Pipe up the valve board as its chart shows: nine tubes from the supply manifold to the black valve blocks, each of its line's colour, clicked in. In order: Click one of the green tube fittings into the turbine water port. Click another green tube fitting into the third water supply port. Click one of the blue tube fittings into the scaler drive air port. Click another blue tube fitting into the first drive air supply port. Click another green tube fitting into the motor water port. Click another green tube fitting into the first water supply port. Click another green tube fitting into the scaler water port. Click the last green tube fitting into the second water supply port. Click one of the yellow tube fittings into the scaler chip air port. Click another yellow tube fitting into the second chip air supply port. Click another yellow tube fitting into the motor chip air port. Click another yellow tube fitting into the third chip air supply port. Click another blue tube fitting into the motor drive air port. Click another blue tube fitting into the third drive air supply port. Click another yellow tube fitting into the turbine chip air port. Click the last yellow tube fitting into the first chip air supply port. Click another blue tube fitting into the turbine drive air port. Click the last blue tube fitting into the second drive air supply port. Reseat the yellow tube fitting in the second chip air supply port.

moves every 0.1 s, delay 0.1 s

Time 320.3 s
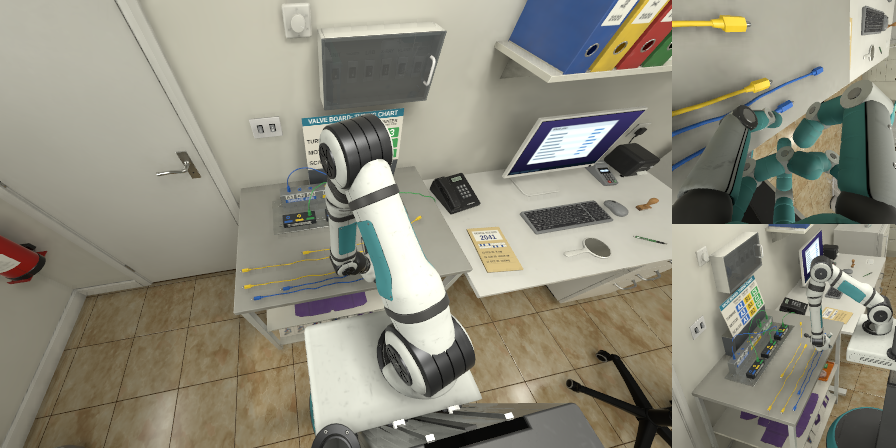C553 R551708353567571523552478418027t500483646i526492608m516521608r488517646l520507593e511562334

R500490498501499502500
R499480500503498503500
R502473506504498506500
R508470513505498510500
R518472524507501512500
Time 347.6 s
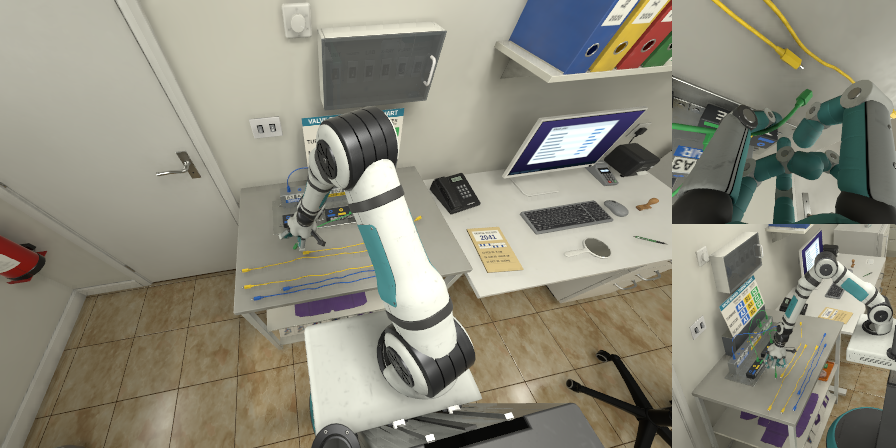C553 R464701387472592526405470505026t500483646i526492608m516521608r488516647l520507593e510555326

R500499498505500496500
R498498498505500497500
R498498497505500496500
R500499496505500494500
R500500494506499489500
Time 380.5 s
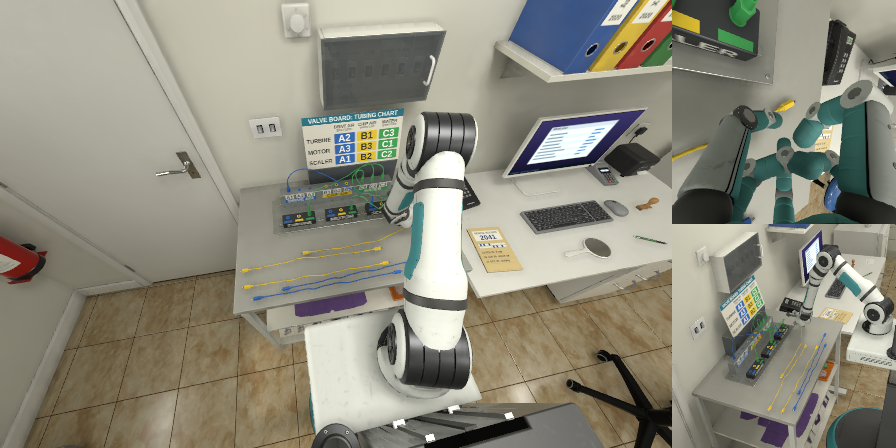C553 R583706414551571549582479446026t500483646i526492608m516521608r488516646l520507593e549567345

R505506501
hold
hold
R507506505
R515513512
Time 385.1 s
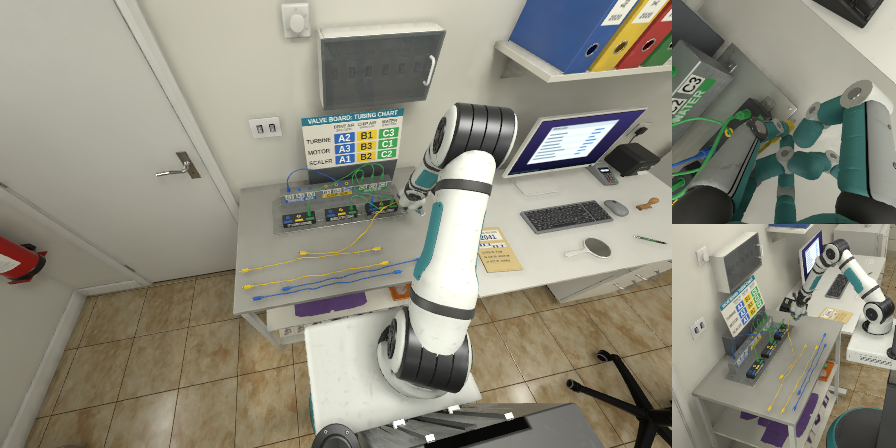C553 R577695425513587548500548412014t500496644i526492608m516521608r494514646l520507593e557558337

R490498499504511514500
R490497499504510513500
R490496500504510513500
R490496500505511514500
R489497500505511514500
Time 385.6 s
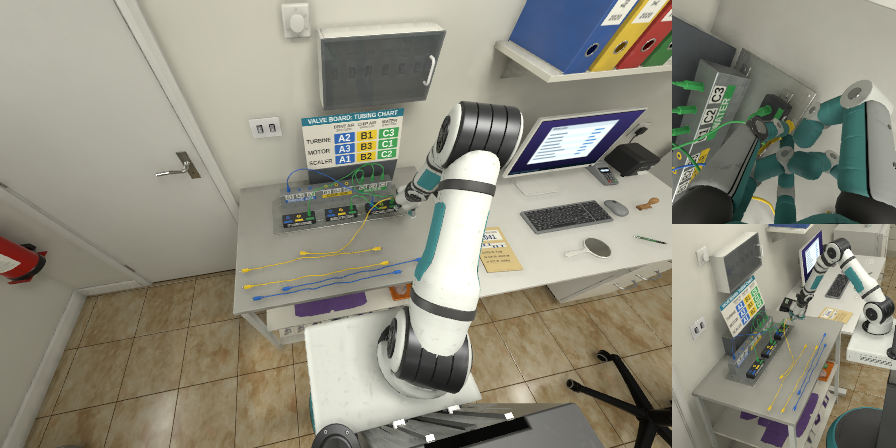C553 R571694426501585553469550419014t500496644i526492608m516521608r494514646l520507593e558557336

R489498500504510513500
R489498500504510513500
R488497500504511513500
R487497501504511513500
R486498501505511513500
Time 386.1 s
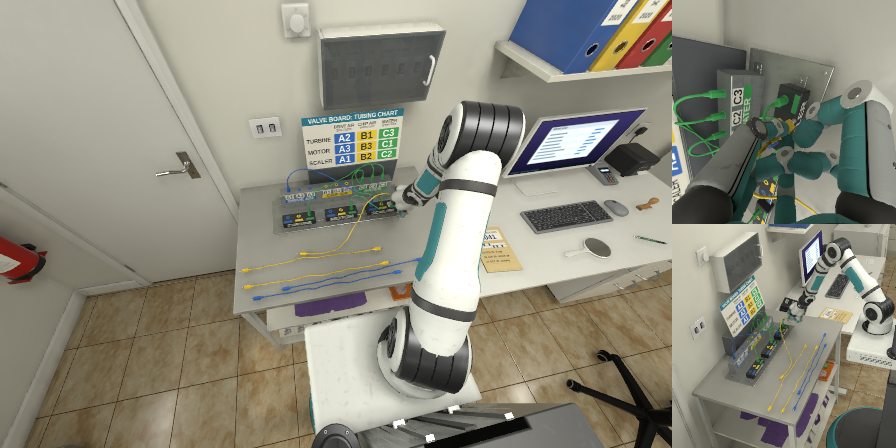C553 R564693427492580560441545433014t500496644i526492608m516521608r495514646l520507593e558557336

R486500502505511514500
R486501503505511514500
R485503504504511513500
R485506505504510513500
R486510507504511513500
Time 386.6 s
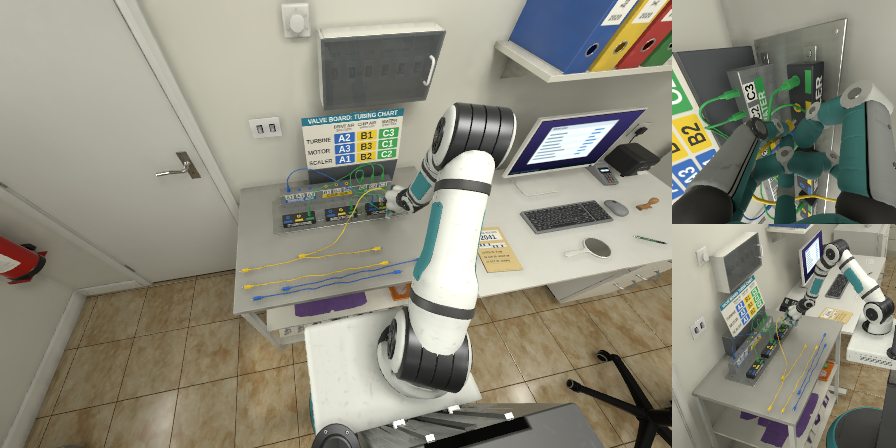C553 R556694429486571569419531451014t500496644i526492608m516521608r495514646l520507593e556560339

R489513509504511512500
R492514509503507508500
R496513507
R499507503
R500501500
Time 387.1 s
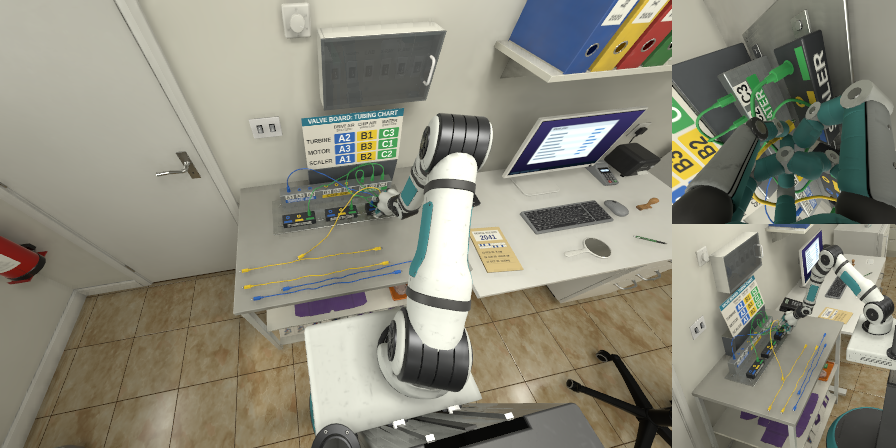C554 R552700434485566574409520463014t500496644i526492608m516521608r495514646l520507593e555566345

hold
hold
hold
R504502501500503503500
R507505502500505505500
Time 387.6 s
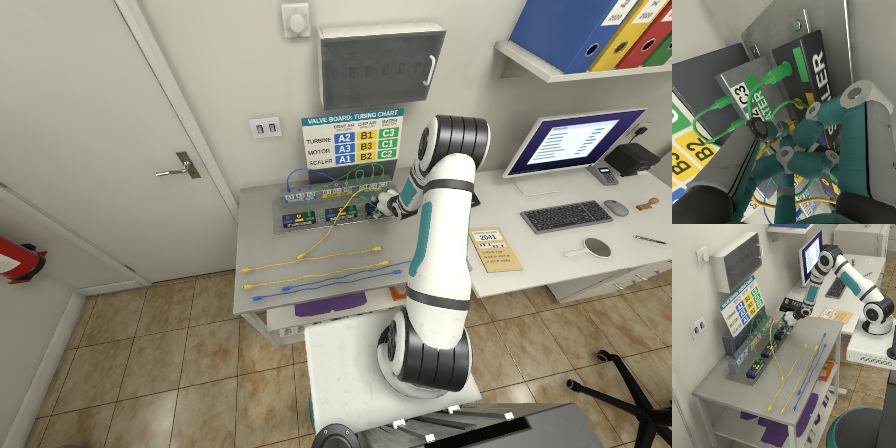C553 R552701434485566574408519465014t500496644i526492608m516521608r495514646l520507593e555568345

R506507501500503504500
R504506500
R505503499
R507500499
R510499500
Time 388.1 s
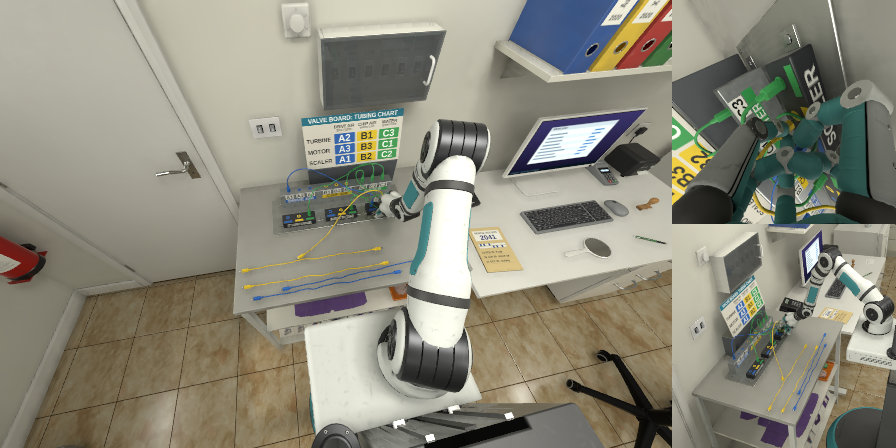C553 R555704435485565574407515467014t500496644i526492608m516521608r495514646l520507593e557570347

R512499500
R513499500
R511499500
R506496499
R499493499
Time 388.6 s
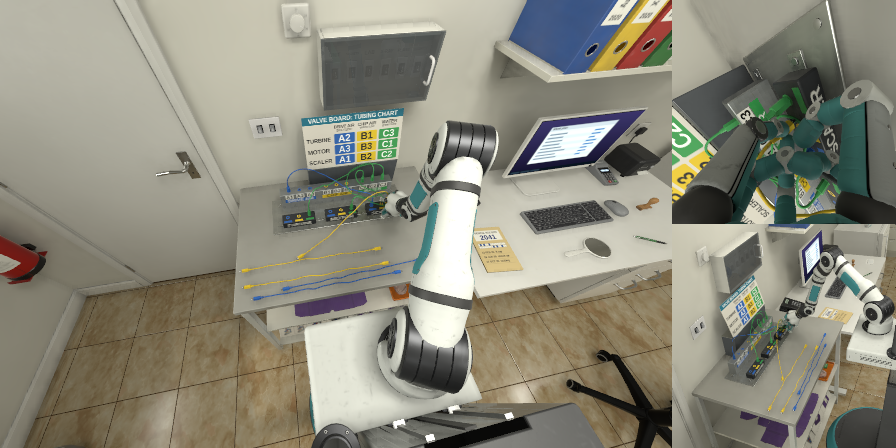C553 R561703435485565574407515467014t500496644i526492608m516521608r495514646l520507593e561570346

R492493499
R488495497
R487497497
R487497498
R487498498
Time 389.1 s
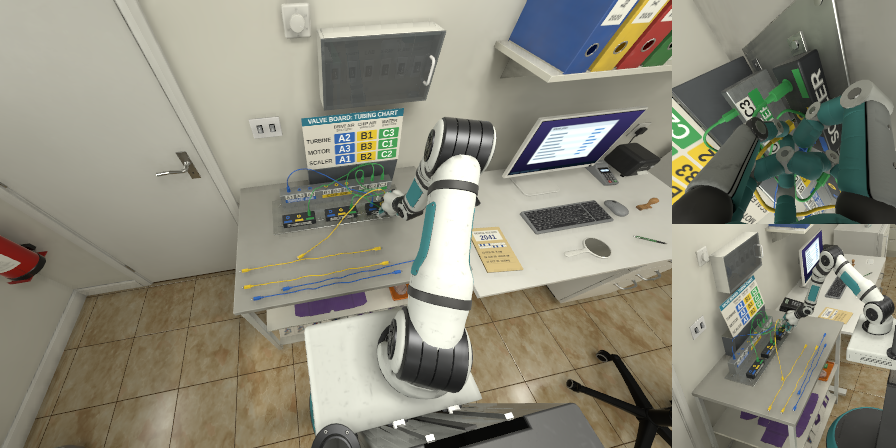C553 R555701434485565574407515467014t500496644i526492608m516521608r495514646l520507593e557568345

R488498497
R493498498
hold
hold
hold
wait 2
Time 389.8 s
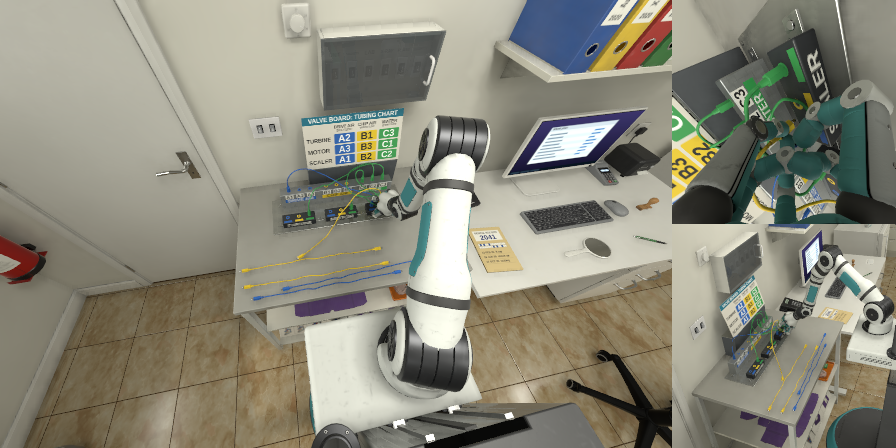C553 R552701434485565574407515467014t500496644i526492608m516521608r495514646l520507593e555567345

hold
R500499500
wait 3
R505501501499501500500
R508503503498501500500
R507505502
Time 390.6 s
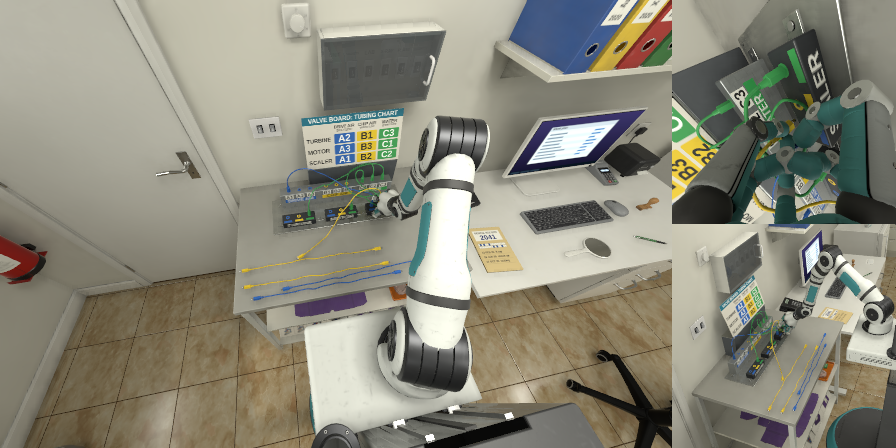C553 R552701435485566574407515468014t500496644i526492608m516521608r495514646l520507593e555568346

R504506499
R504504497
R507500496
R512499495
R515499495
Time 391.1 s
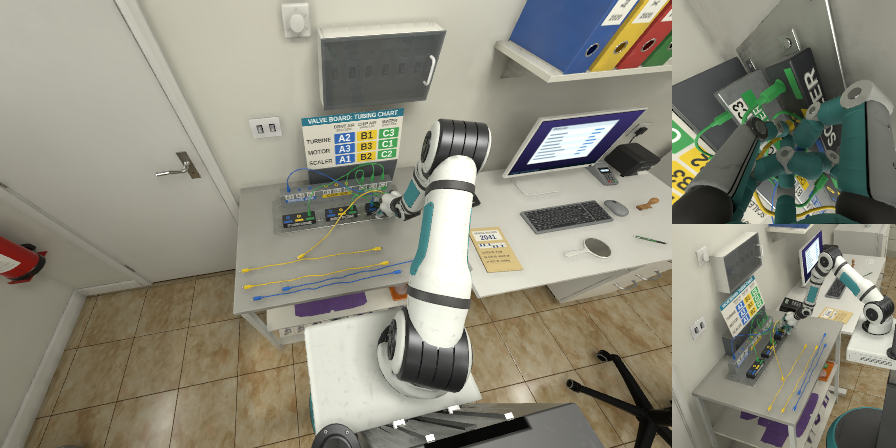C554 R556704434485567573407515468014t500496644i526492608m516521608r495514646l520507593e558570346

R516499494
R515498494
R508496496
R500493500
R492493501
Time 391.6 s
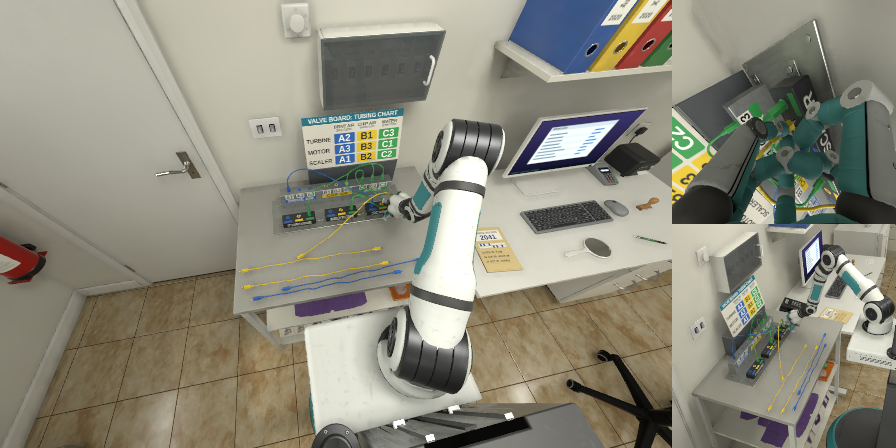C553 R563703432485567573407515468014t500496644i526492608m516521608r495514646l520507593e561568345

R486496501
R483497501
R483497501
R484497501
R485498501
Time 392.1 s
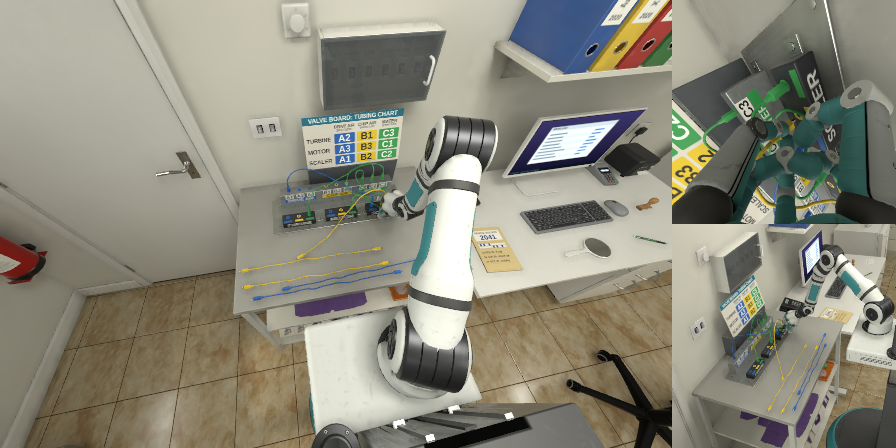C553 R556701433485567573407515468014t500496644i526492608m516521608r495514646l520507593e557567345

R491498501
R497499500
hold
hold
R505501502500499499500
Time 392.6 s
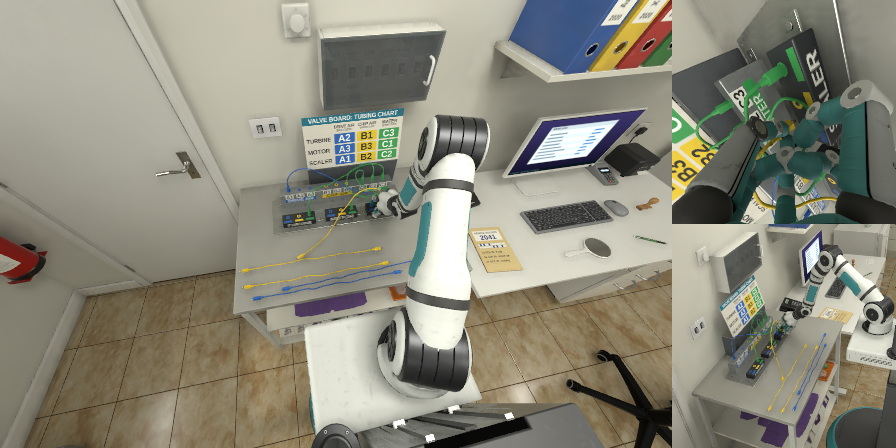C553 R551701434485567573407515468014t500496644i526492608m516521608r495514646l520507593e554567345

R508504504
R507506502500499500500
R504506500
R505503498
R507500497
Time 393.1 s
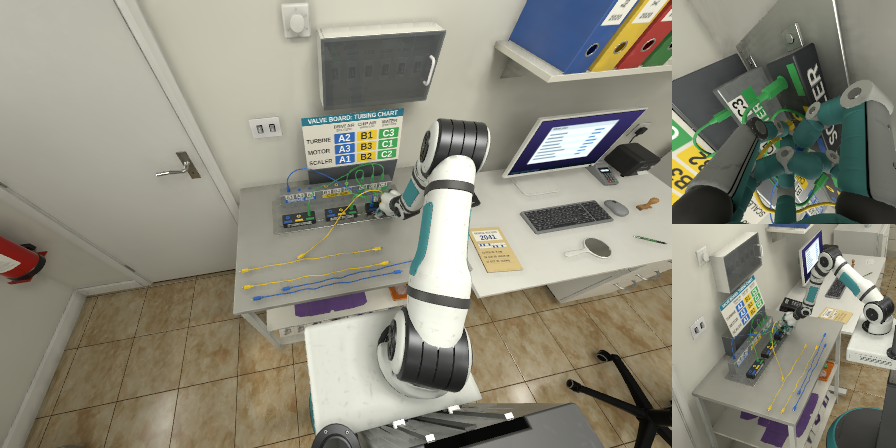C554 R554704435485567573407515466014t500496644i526492608m516521608r495514646l520507593e556570346

R510499495
R513499494
R515499494
R515499495
R515499495
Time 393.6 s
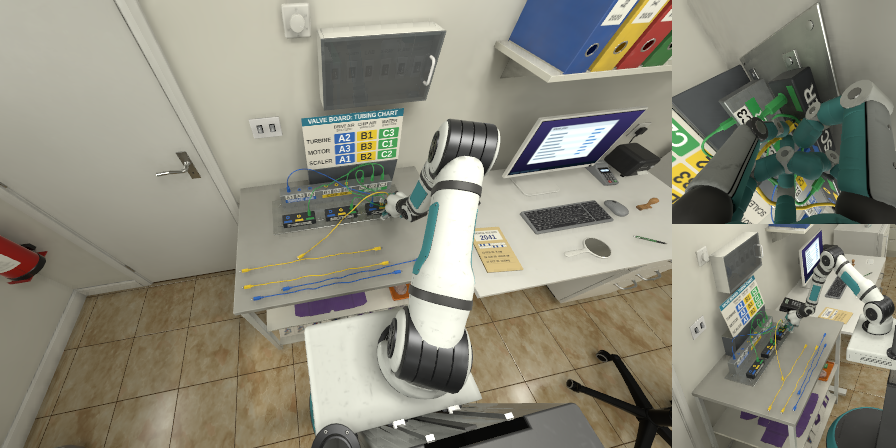C553 R561704433485567573407515466014t500496644i526492608m516521608r495514646l520507593e560569346

R513499495
R507495497
R499492499
R492493501
R487496502
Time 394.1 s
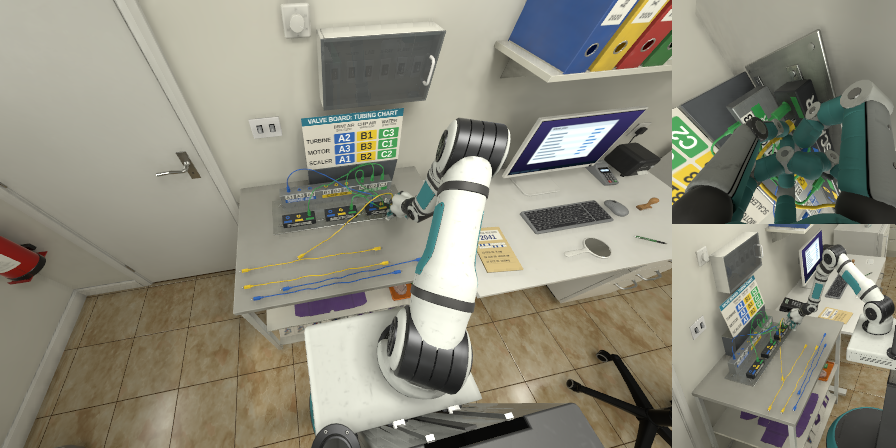C553 R564702432485567573407515466014t500496644i526492608m516521608r495514646l520507593e562568344

R485498502
R485498501
R485498501
R486498501
R485498502
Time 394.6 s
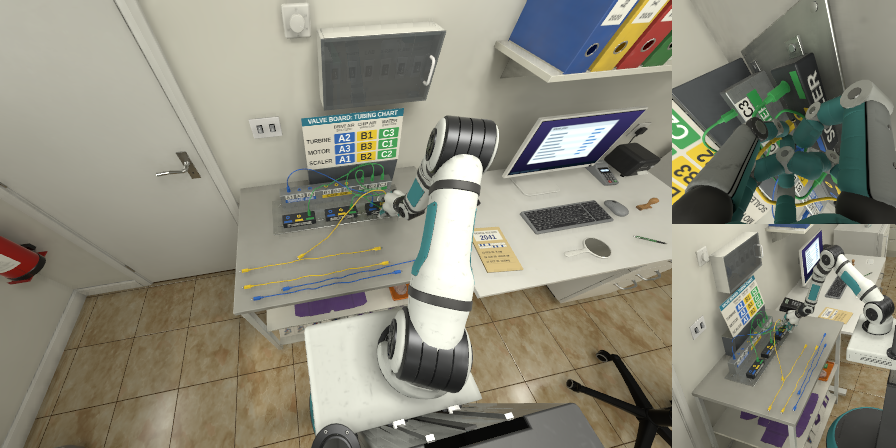C553 R556701433485567573407515466014t500496644i526492608m516521608r495514646l520507593e558567345

R486498502
R492498500
R498499499
R500499499
hold
R501499500
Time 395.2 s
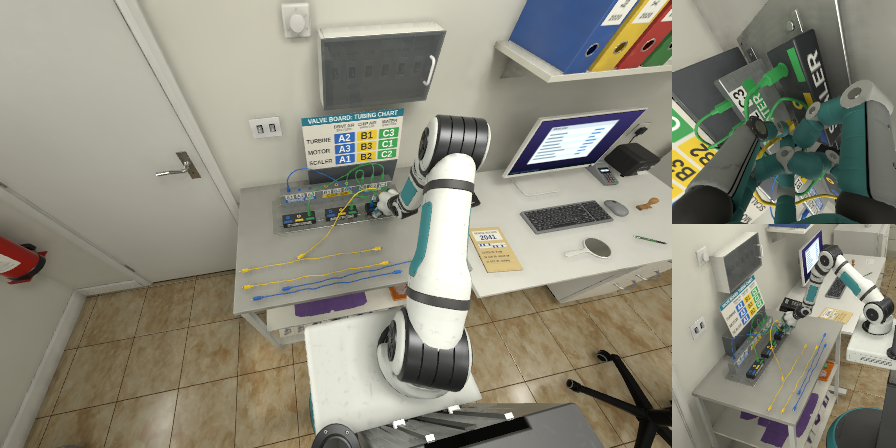C553 R551701434485567573407515466014t500496644i526492608m516521608r495514646l520507593e555567345

R506502500501500500500
R511504501
R510504501
R506503500
R503503500
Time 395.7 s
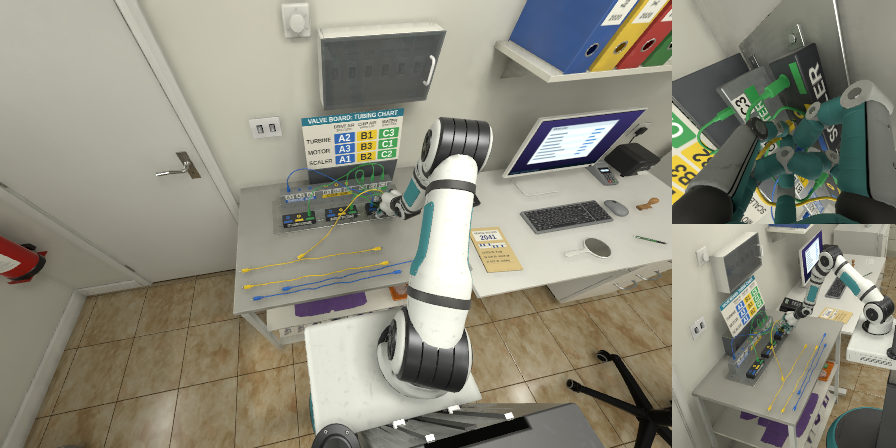C554 R555702435485566573407516466014t500496644i526492608m516521608r495514646l520507593e557569346

R501503499
R500504499
R500504499
hold
hold
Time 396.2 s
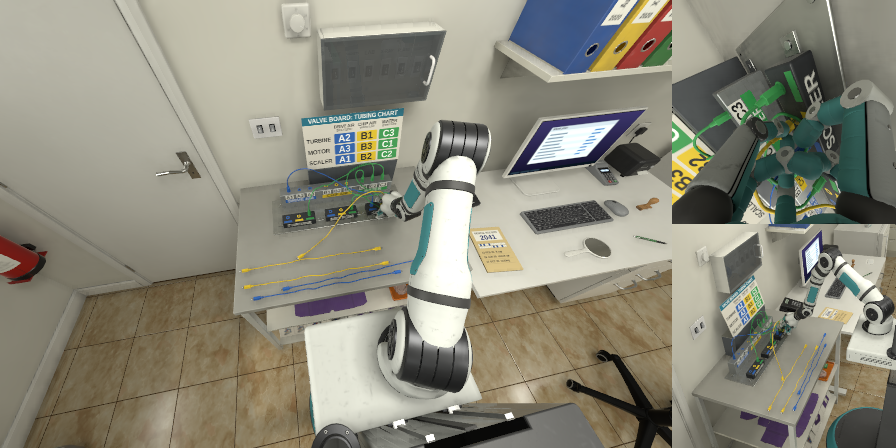C553 R555705435485566573407516466014t500497644i526492608m516521608r495514646l520507593e557571347

hold
hold
R499502499500505499500
R498505498501509499500
R497506497500510498500
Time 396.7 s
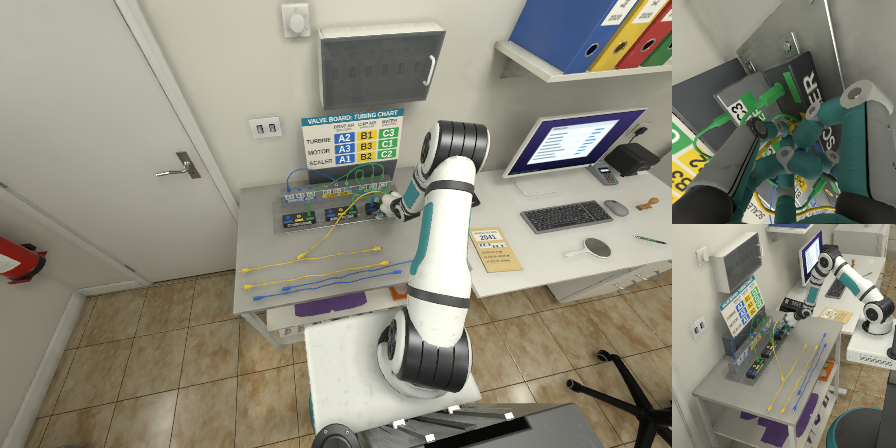C553 R555705435487566574406516469014t500497644i526492608m516521608r494514646l520507593e556571347

R497507498500509497500
R498507499500501497500
R501506499499491497500
R503506499499487498500
R503506499499486499500t500502498
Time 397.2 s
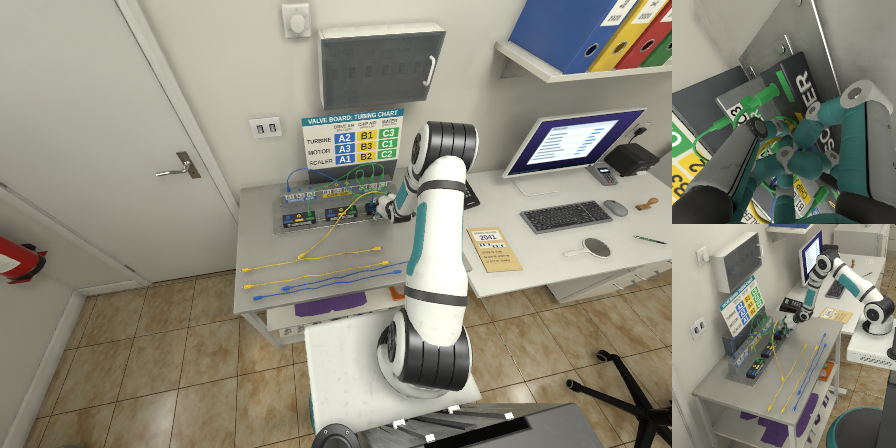C553 R555706435492565575407521471015t500496644i526492608m516521608r493513646l520507593e555572349

R502506500499486499500t500505495
R502506500499488499500t500506494
R501505500500498499500t500510492
R499504499500508499500t500514489
R497504498499513499500t500519486
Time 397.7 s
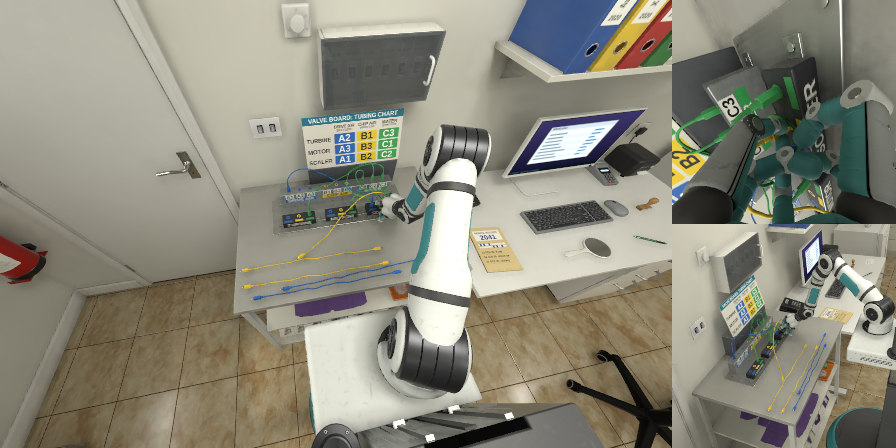C553 R555708435481565573413523457016t500493644i526492608m516521608r491510645l520507593e559574349

R497504498499513499500
R498505498499508500500
R499505498499503500500t500505499
Rt500509496
R500504499t500513493
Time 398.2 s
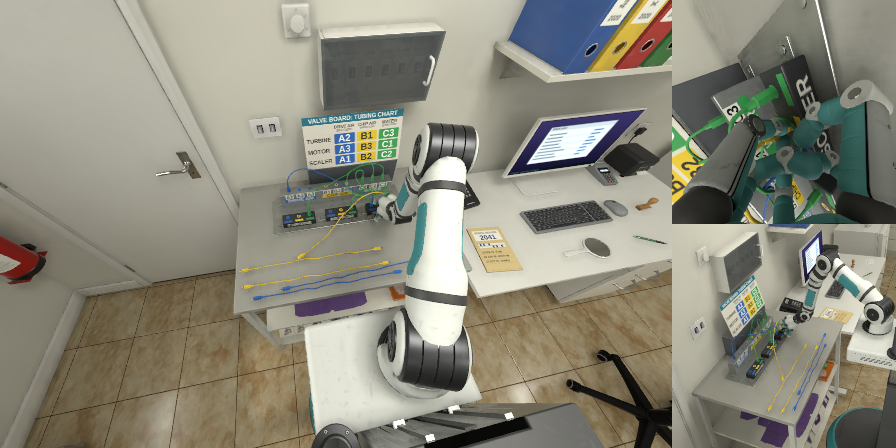C553 R555708435494565576407524472015t500494645i526492608m516521608r491510646l520507593e554573349

Rt500517489
R500503500499503500500t500519486
R498503500499509500500t500518487
R498504499499506499500
R500504499499496499500
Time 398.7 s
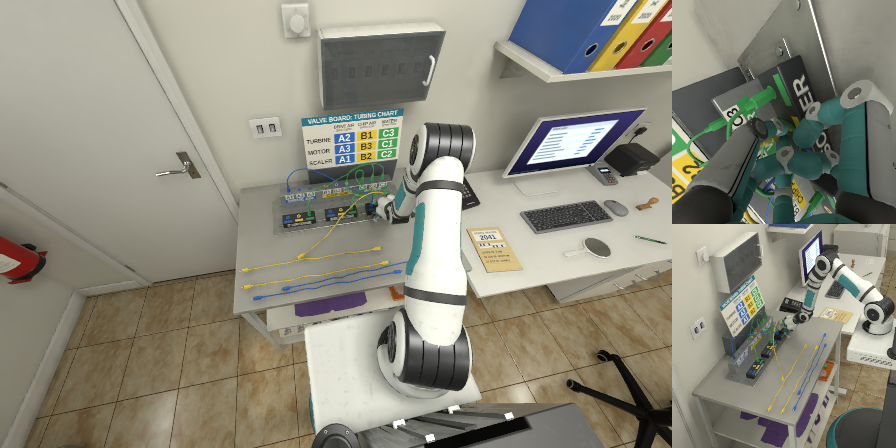C553 R555708435498565576405523478015t500495645i526492608m516521608r491511646l520507593e552573349

R502504499499489500500
R503504500499487500500
R502504500499486500500
R502504500500486500500
hold
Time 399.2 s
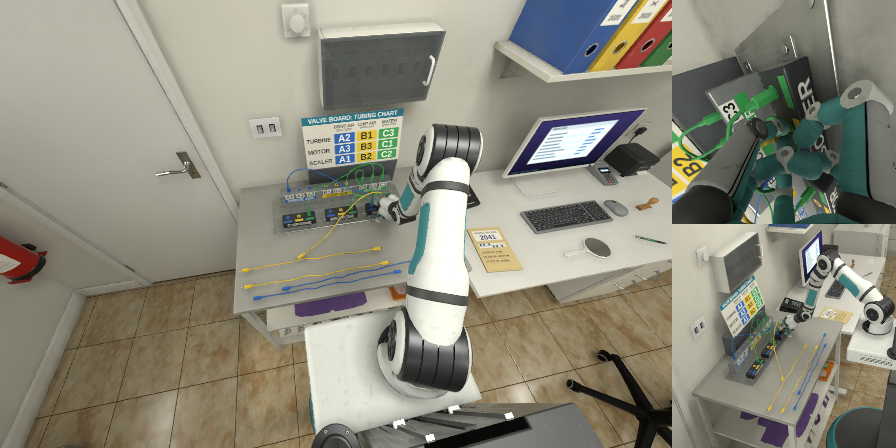C553 R555708435486566574411524462015t500495645i526492608m516521608r491512646l520507593e557574349

R499503499499503500500
R497502498499511500500
R496502498499513499500
R497502498499511499500
hold
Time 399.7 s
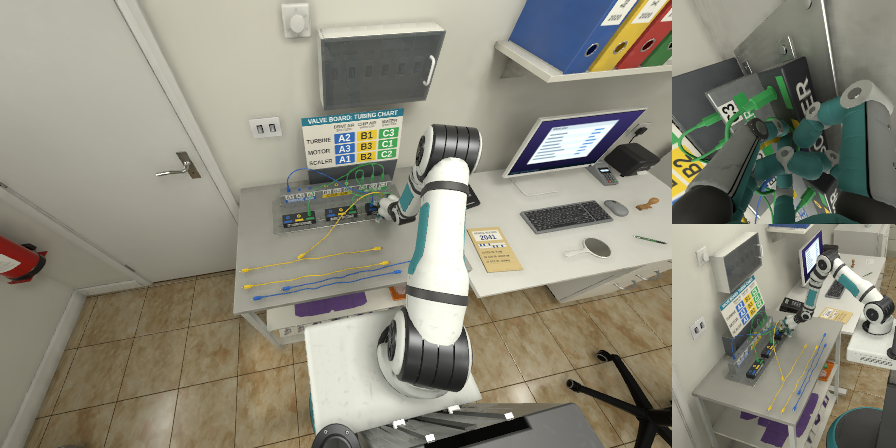C553 R555709435493566575408525469015t500496645i526492608m516521608r492513646l520507593e554573349

hold
hold
R501500499500500502500
R501498499499500503500
R501496499499500503500
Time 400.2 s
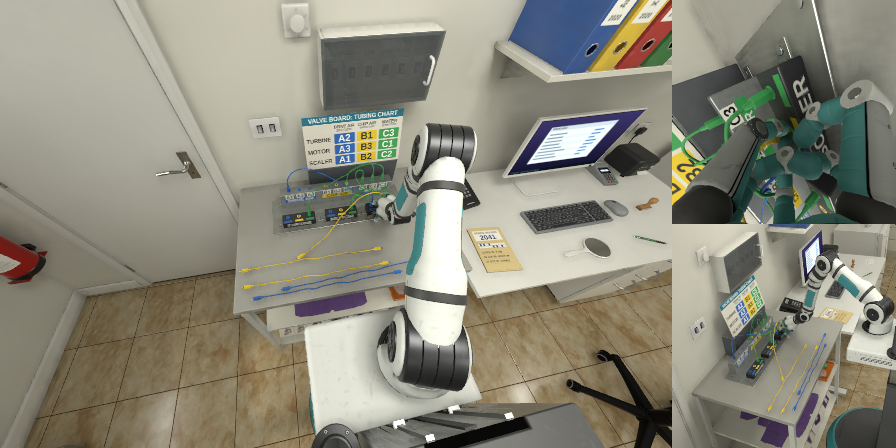C553 R555709434494566575407523472015t500496645i526492608m516521608r492513646l520507593e554573349

R501496499500500503500
R500496499
hold
R500497499
hold
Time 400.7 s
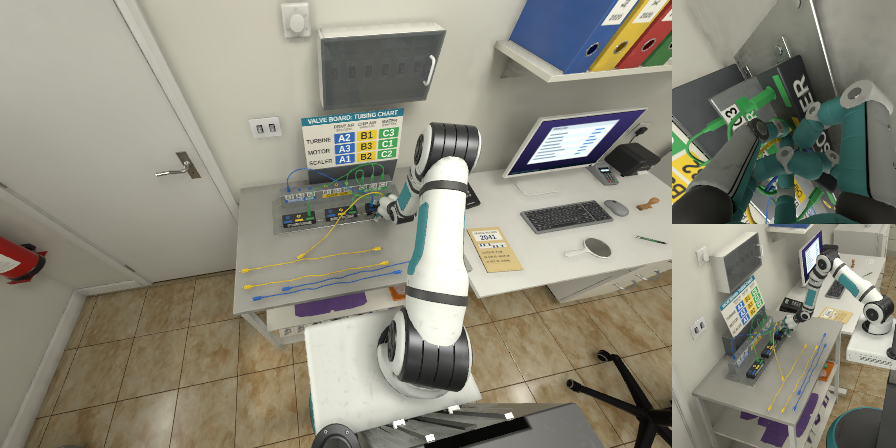C554 R555708434492566575406520472014t500497645i526492608m516521608r494515646l520507593e555572348

R500498499500500500500t500490505r498503500
Rt500484503r495507500
Rt500484503
Rt500484502r495506500
Rt500494499r498500500
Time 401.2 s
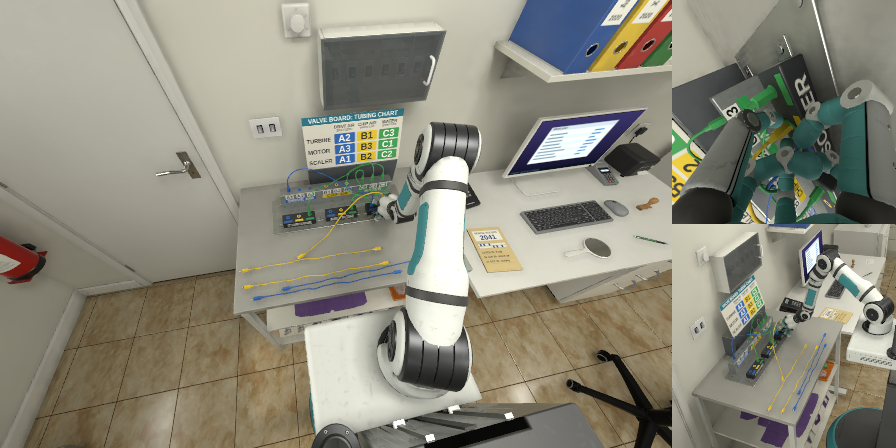C553 R555708435492566575406520472030t500481648i526492608m516521608r490521646l520507593e555572348

Rt500501498r499497500
Rt500506497r500496501
Rr500497500
hold
hold
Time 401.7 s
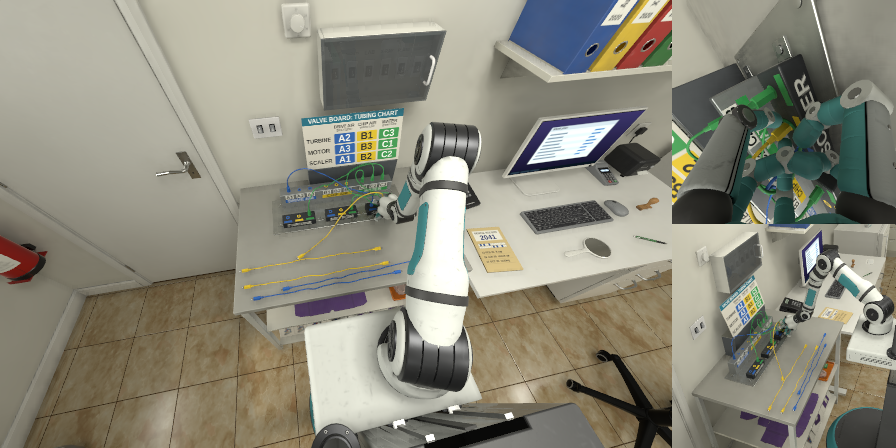C553 R555708434492566575406520472027t500483645i526492608m516521608r489517647l520507593e555572348

R501494491499501500500
R501489482497502500500
R497486474493504500500
R492484470489506500500
R482484468485506501500
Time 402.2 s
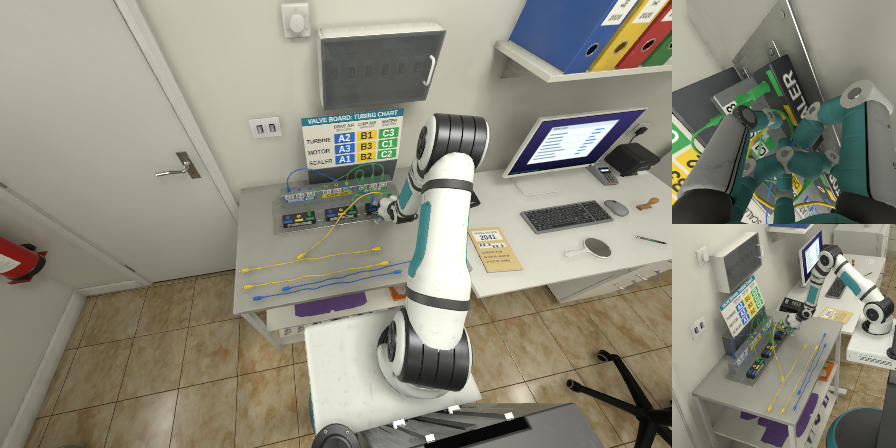C554 R554703426495572570405518475027t500483645i526492608m516521608r489517646l520507593e553566344

R474487468483506502500
R469490472483507503500
R467493477483507504500
R466496481483507505500
R467497484483508506500
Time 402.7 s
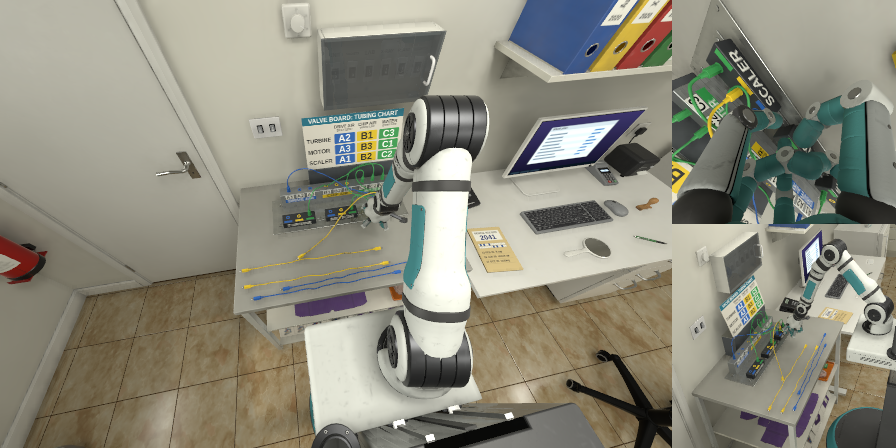C553 R540698410498589545402507483027t500483645i526492608m516521608r489517646l520507593e543553334

R468498487484508507500
R468499488485508508500
R471499489485508508500
R473499490485508508500
R474499491486508509500
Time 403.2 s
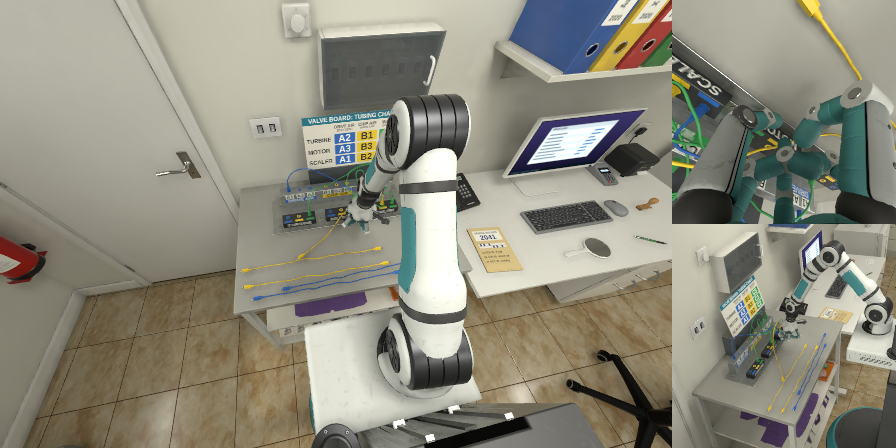C553 R523698402492598518400492499027t500483645i526492608m516521608r489517646l520507593e536552333

R475499492486509509500
R476500491486509509500
R476500491486508509500
R477500491486508509500
R477501491486508509500
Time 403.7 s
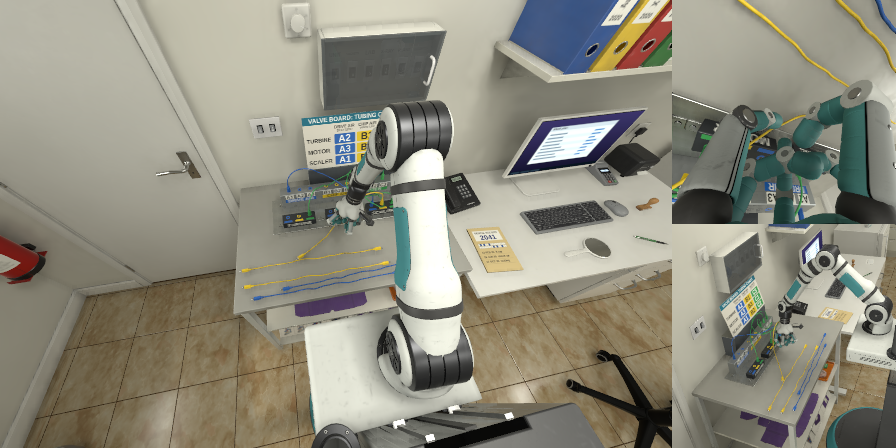C553 R507698396476597492405478522027t500483645i526492608m516521608r489517646l520507593e533558338

R477502491485508509500
R476502491485507509500
R475503490485507508500
R475504489485507508500
R474506488484506508500
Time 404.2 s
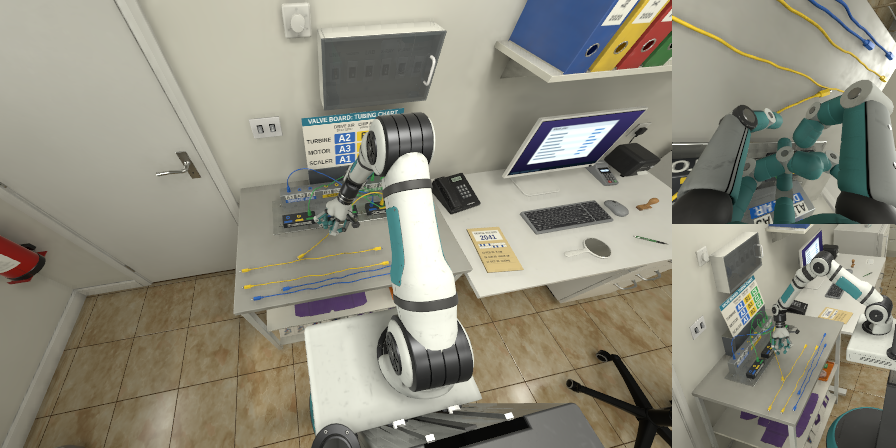C553 R492700390459586470413474542027t500483645i526492608m516521608r489517646l520507593e530567345

R473508488484505508500
R474511488485504507500
R478513488487503506500
R483513489492501504500
R489511491496500501500
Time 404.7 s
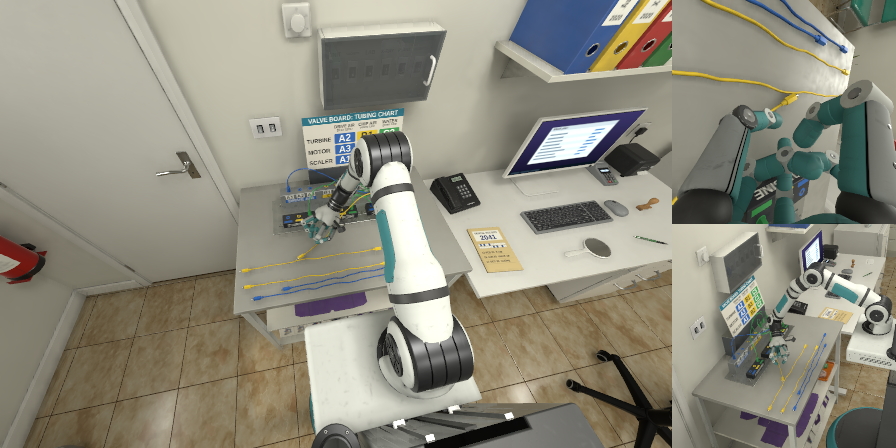C554 R480705384449572453419477554027t500483645i526492608m516521608r489517646l520507593e526579350

R496505495
R500501498
R501499500500500501500
hold
hold
